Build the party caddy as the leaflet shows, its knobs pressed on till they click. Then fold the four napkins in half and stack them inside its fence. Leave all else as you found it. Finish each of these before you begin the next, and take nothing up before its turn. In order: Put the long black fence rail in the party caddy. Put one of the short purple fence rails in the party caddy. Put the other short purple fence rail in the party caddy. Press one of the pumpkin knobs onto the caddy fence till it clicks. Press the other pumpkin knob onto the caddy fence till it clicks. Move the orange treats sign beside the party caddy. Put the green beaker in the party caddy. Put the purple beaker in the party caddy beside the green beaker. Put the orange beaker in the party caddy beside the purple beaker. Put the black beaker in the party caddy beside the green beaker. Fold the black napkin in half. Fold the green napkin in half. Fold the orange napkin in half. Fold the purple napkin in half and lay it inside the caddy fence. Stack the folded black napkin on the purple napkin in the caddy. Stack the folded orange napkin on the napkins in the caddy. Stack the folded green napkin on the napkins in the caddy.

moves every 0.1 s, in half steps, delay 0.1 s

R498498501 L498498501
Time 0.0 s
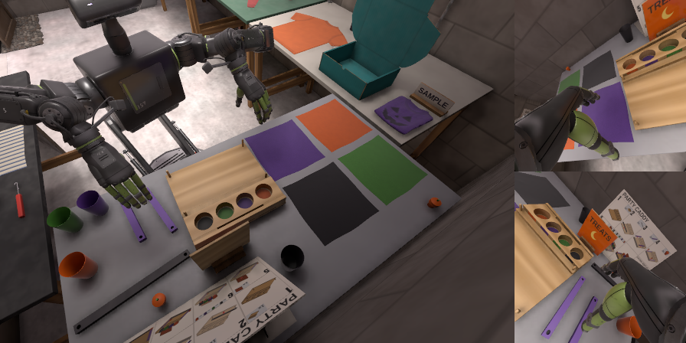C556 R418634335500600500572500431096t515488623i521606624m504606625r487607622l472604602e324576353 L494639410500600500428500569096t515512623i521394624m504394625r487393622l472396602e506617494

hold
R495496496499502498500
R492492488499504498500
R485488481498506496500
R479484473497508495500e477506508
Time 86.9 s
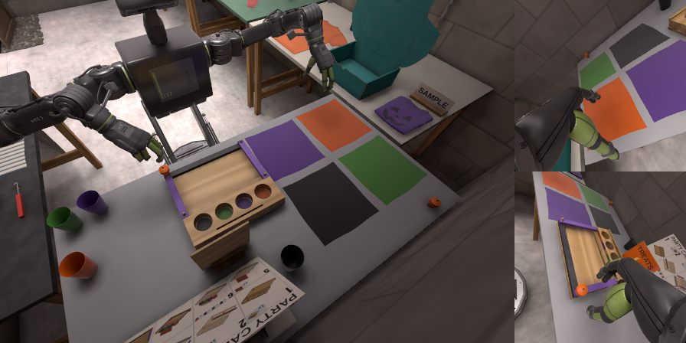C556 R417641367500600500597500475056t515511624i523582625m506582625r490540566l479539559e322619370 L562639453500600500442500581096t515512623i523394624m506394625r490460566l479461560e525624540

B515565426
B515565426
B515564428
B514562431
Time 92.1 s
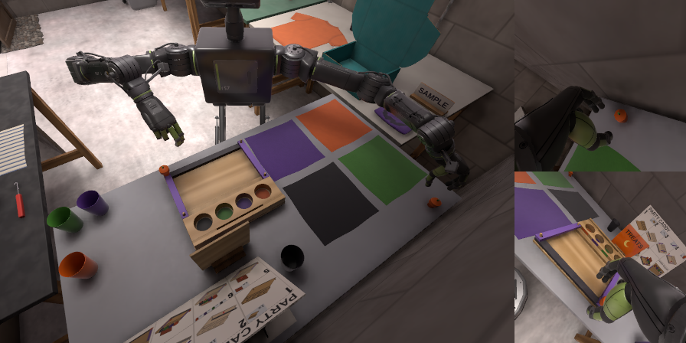C556 R431641386500600500572500431056t515511624i523582625m506582625r490540566l479539559e352618440 L649659348507599489401508515046t515484624i524422625m506422625r490460566l479461560e606628433

L509514482
L506512486499498498500
L504506491
L503502496
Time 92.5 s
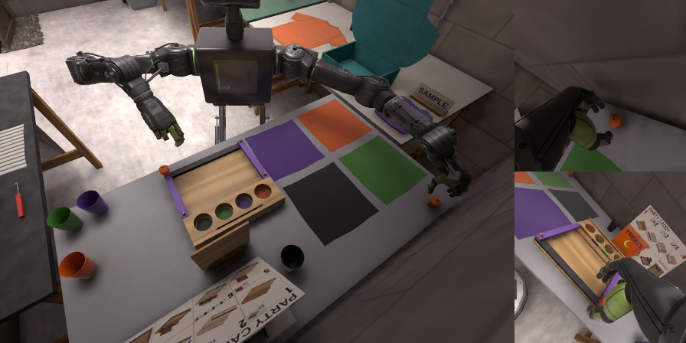C556 R431641386500600500572500431056t515511624i523582625m506582625r490540566l479539559e352618440 L651662344507599489401509514046t515484624i524422625m506422625r490460566l479461560e603629428

L502500499
hold
hold
hold
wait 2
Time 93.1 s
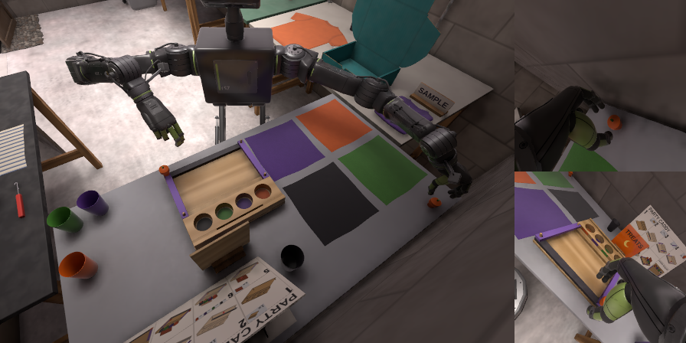C556 R431641386500600500572500431056t515511624i523582625m506582625r490540566l479539559e352618440 L651663344508599488401509514046t515484624i524422625m506422625r490460566l479461560e602629427

L497494504
hold
L496496502
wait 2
L500500500
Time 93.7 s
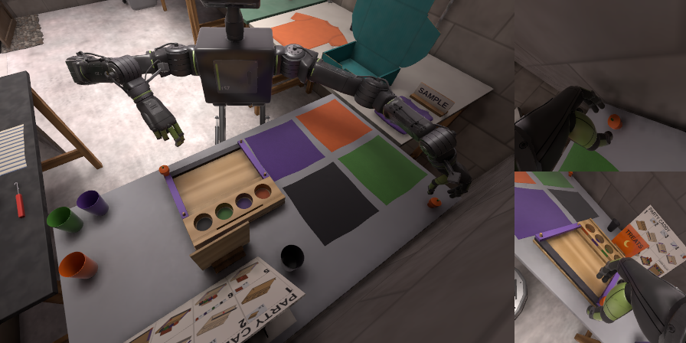C556 R431641386500600500572500431056t515511624i523582625m506582625r490540566l479539559e352618440 L651663344508599488401509514046t515484624i524422625m506422625r490460566l479461560e603629427

L499502498
L498508496
L499512494
L500514491
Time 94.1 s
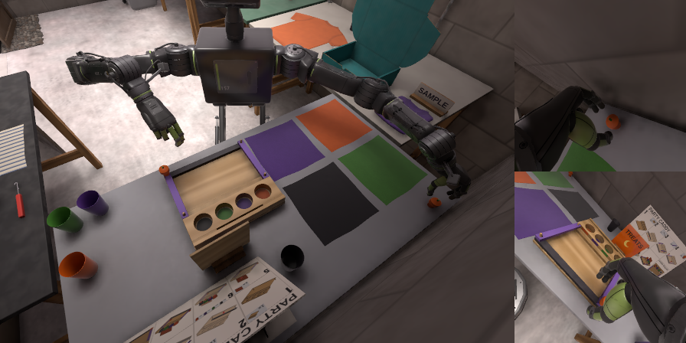C556 R431641386500600500572500431056t515511624i523582625m506582625r490540566l479539559e352618440 L651664343507599488401509514046t515484624i524422625m506422625r490460566l479461560e602630427

L500516491
L500518496
L499518498498500501500
L499516498
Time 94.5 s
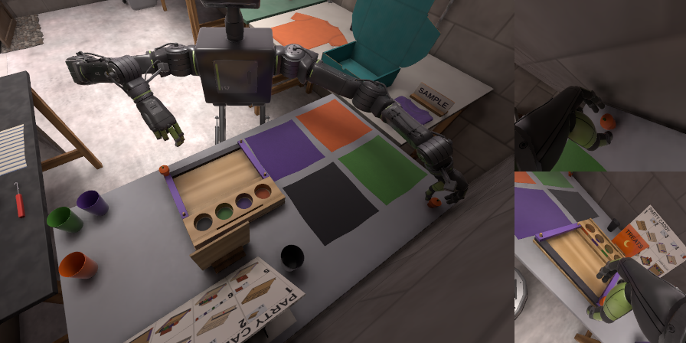C556 R431641386500600500572500431056t515511624i523582625m506582625r490540566l479539559e352618440 L651669341507599488401509514046t515484624i524422625m506422625r490460566l479461560e601631425

L500516500
L500512500
L500506500
hold
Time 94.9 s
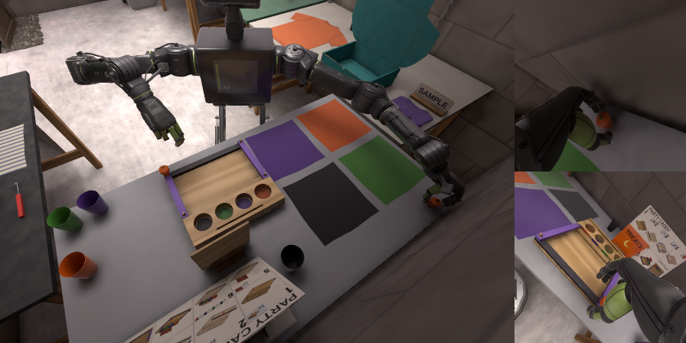C556 R431641386500600500572500431056t515511624i523582625m506582625r490540566l479539559e352618440 L652672341507599488401509514046t515484624i524422625m506422625r490460566l479461560e600633424

hold
Lt500495500i500505500m500504500
hold
Lt500495500i500505500m500504500
Lt500496500i500505500m500504500
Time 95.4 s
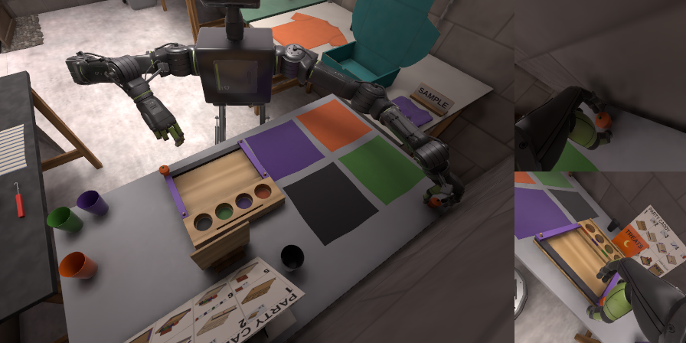C556 R431641386500600500572500431056t515511624i523582625m506582625r490540566l479539559e352618440 L652672341507599488401509514040t515481624i524426625m506425625r490460566l479461560e600633424

Li500505500m500504500
Lt500497500i500505500m501504500
Lt500497500i500505500m501504500
Lt500497500i500505500m500504500
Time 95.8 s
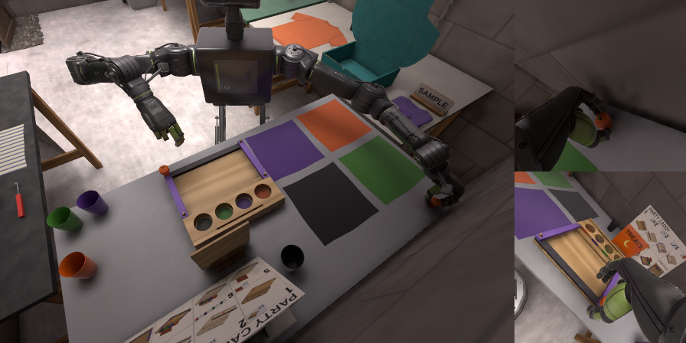C556 R431641386500600500572500431056t515511624i523582625m506582625r490540566l479539559e352618440 L652672341507599488401509514031t515477624i524432625m506430625r490460566l479461560e600633424

Lt500501500i500501500m500504500
Lt500499500i500501500m499500500
Lt500491498i499504499m500502499r500500499l500500499
Lt501483496i499508498m500505498r500500497l500500497
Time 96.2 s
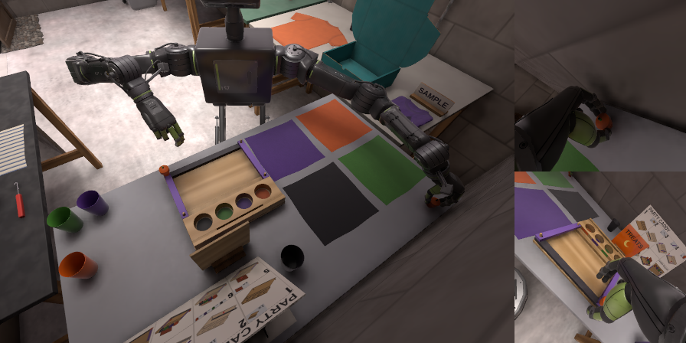C556 R431641386500600500572500431056t515511624i523582625m506582625r490540566l479539559e352618440 L652672341507599488401509514029t515478624i524434626m506433625r490460566l479461560e600633424

Lt501485497l501500497
Li499509498m500507498r500500497
Lr500500497l501499498
Ll501500498
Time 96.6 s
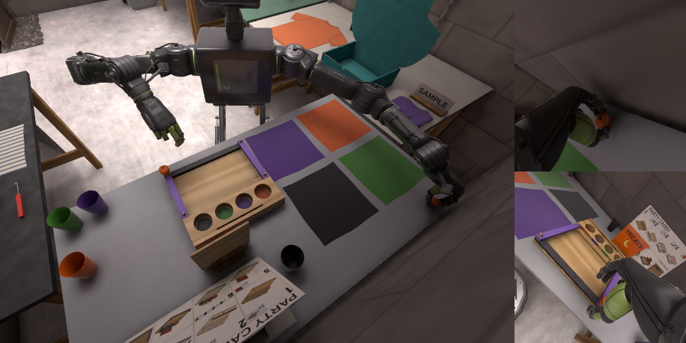C556 R431641386500600500572500431056t515511624i523582625m506582625r490540566l479539559e352618440 L652672341507599488401509514026t515474624i524434626m506433625r490460563l479461557e600633424

Lr500500497l500500498
Lr500500497l500500498
hold
Lr500499497l500499498
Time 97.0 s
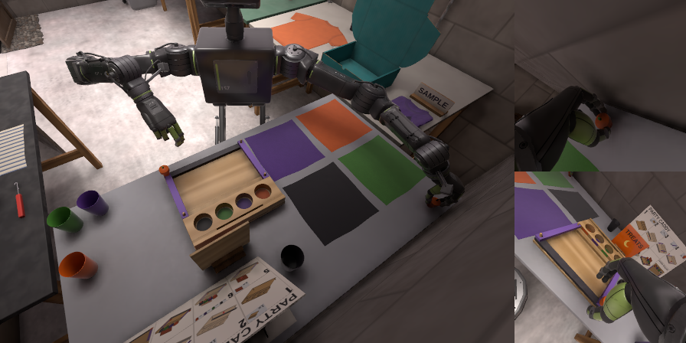C556 R431641386500600500572500431056t515511624i523582625m506582625r490540566l479539559e352618440 L652672341507599488401509514026t515475624i524435626m506433625r490460559l479460554e600633424

L497492504
L497488504
L498480505r499499499l500499499
L495472507
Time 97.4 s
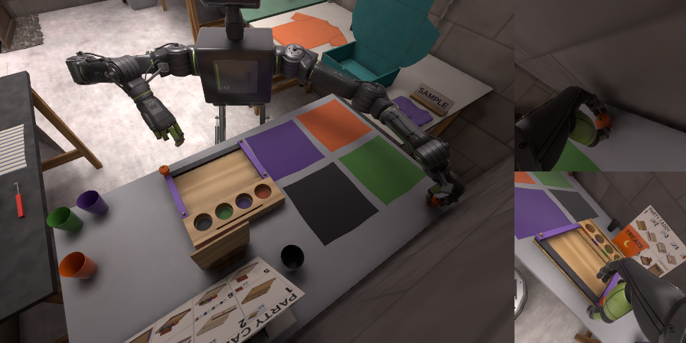C556 R431641386500600500572500431056t515511624i523582625m506582625r490540566l479539559e352618440 L651671341507599488401509514026t515475624i524435626m506433625r490459557l479459552e600633425

L493462513
L489456517r500498499e515482519
L483454527
L476452537
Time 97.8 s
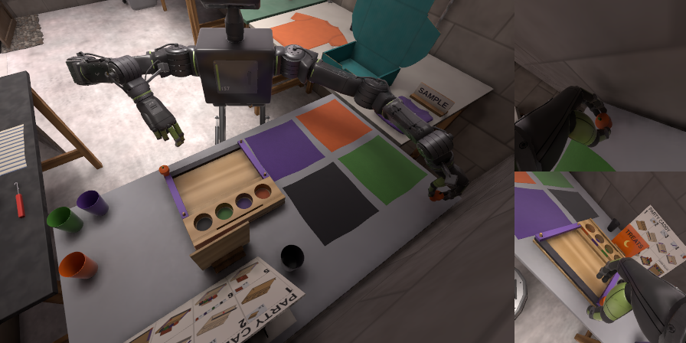C556 R431641386500600500572500431056t515511624i523582625m506582625r490540566l479539559e352619440 L650664344507599488401509514026t515475624i524435626m506433625r490458556l478459551e603630427

L470450547500502500500t502485496l500500499
L466450552501504502500t502483495i499509497m500507497
L461458550501510502500t502481495i498510497m499508497
L458466544500514500500t502480495m499509497
